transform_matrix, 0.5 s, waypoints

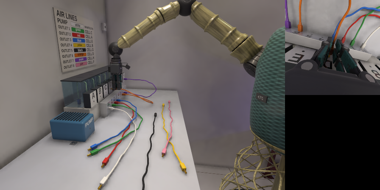R 854 -371 132, 0 0 -100, 15 99 0, 13. Base. Camera 689 629 379, 0 -96 -29, -100 0 1
matrix: -0.988 0.153 0.000 0.854 0.153 0.988 0.000 -0.371 0.000 0.000 -1.000 0.132; gripper: 0.013
base: 0.000 0.000 0.000

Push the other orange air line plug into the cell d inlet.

matrix: -0.990 0.142 0.003 0.860 0.143 0.990 0.001 -0.372 -0.003 0.001 -1.000 0.132; gripper: 0.000
